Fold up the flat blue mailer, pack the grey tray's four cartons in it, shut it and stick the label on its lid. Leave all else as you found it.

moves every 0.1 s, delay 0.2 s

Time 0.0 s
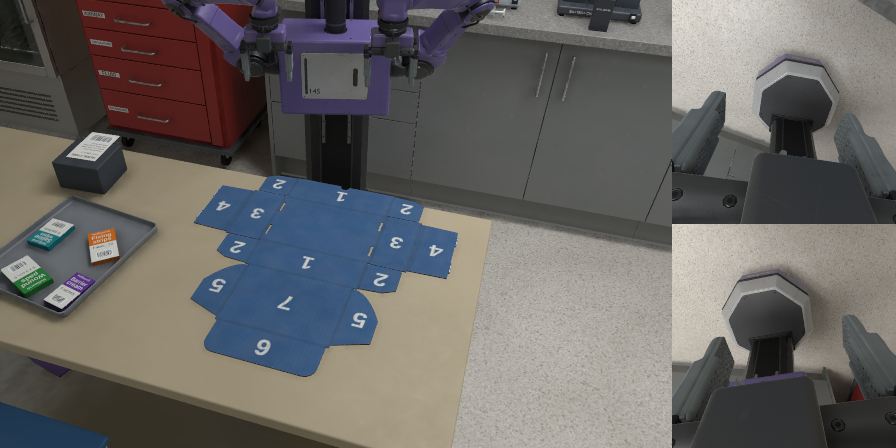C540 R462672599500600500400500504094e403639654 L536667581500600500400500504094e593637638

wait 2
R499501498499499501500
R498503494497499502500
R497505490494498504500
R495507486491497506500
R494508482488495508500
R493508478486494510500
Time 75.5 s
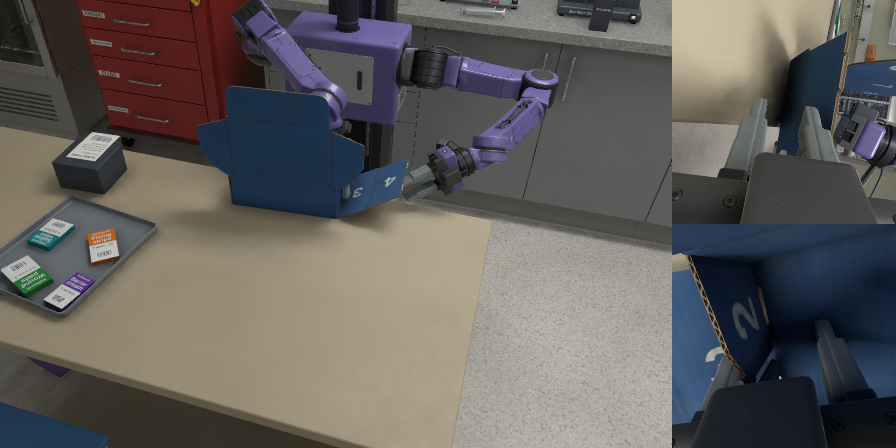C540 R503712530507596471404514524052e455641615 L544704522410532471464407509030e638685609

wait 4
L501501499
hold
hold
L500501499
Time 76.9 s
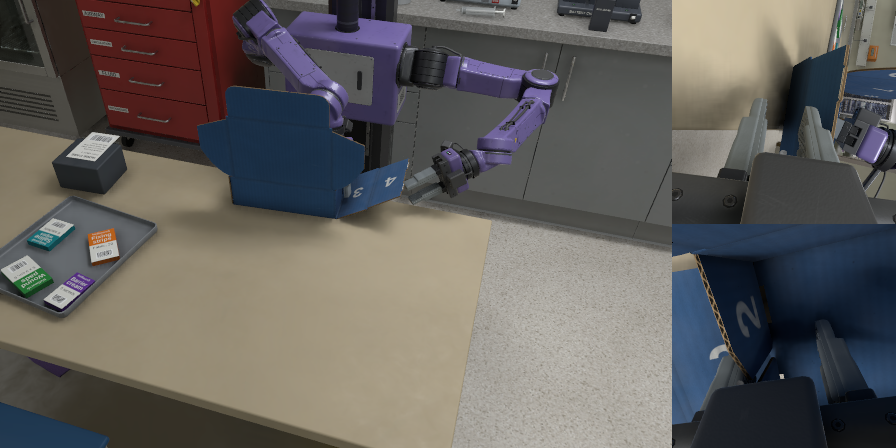C540 R504706530508596472404515523063e455640615 L544704520410533471463407509035e637685608

R469455510501500502500e483483514 L498500494
R447481515503500504500e466482517 L498501493500500499504
R431499519504500505500e455483520 L497501493
R426503521504500505500e454486523 L497500494499499499504
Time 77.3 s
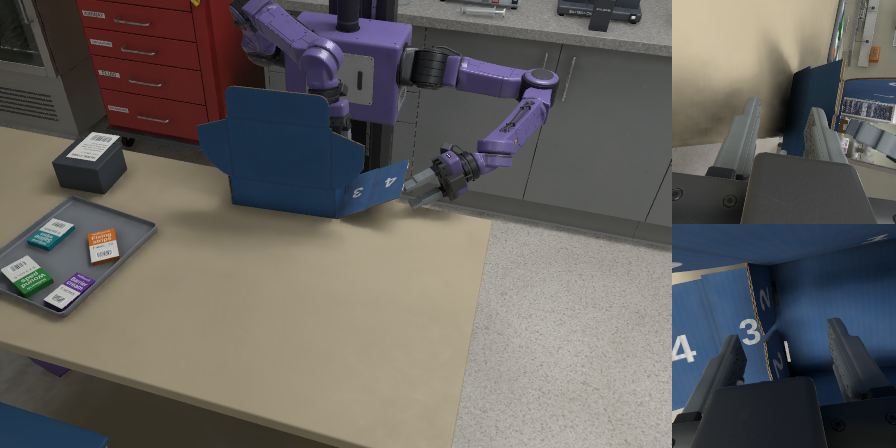C540 R495688533506596473404513523071e449634621 L544704518410534471462408509044e636683606

R426504522504500505500e456489524 L498500495
R427505522504500506504e458493524 L499500495499499500503
R428507521504500506500e460496523 L499500495500500500500
R432513519504500506500e464500521 L498501495500500499503
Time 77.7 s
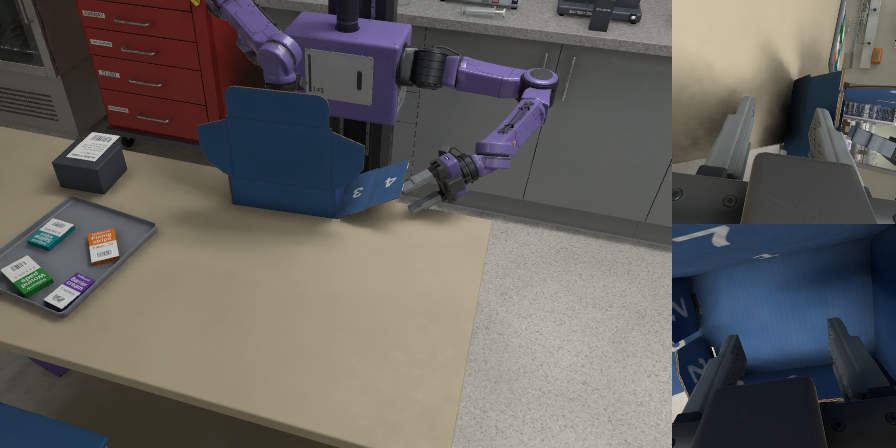C540 R469689540500597476403506523075e433630629 L543704516411534470462408510051e636682604

R451528514 L498501495
R474544508502500502493 L499500495500500499503
R493549503501500501500 L500500494
R499542500500500501471 L500500495500500500503
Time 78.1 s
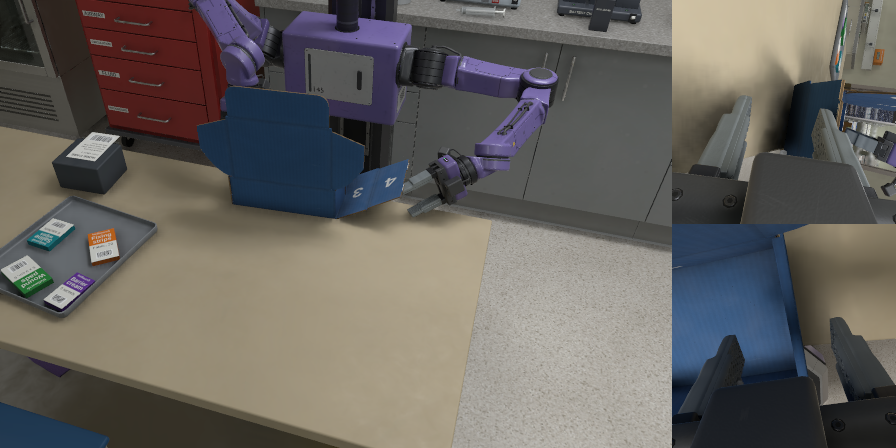C540 R450700546496598480403501523068e422631634 L542705514411535470461409509057e635681602

R500525500 L499501497
L499500499
hold
R500500500500500500460
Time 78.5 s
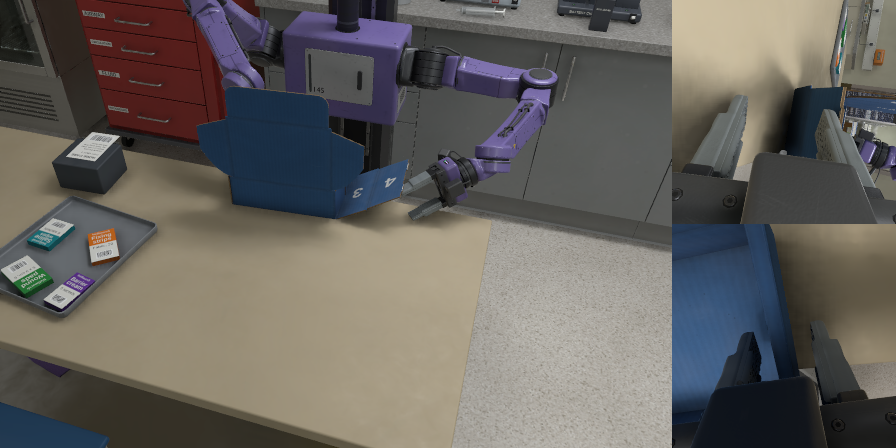C540 R450708546495598480403500523044e422632632 L542705513411535470461409510060e634681601

R500500500500500500460
R500500500500500500485
hold
hold
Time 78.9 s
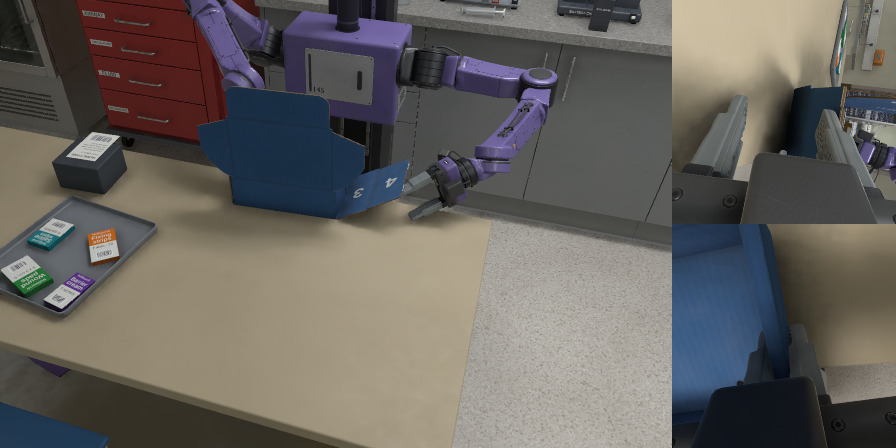C540 R450708546495598480403500523013e422632632 L542705513411535470461409510060e634681601

hold
hold
hold
L500498501
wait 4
L492490503499500496500
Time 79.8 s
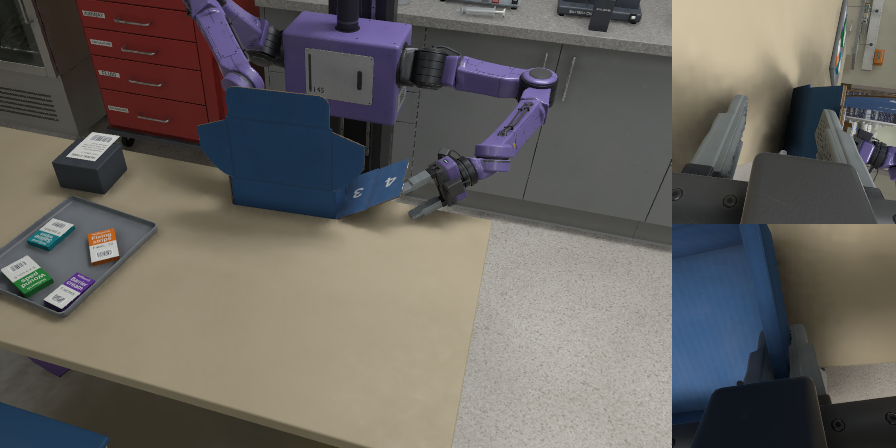C540 R450708546495598480403500523013e422632632 L542704513411535470461409510060e634681601

L484480505498500493504
L477472506498500491500
R499501500 L475472506498499492506
L474474506499499493500e492489488
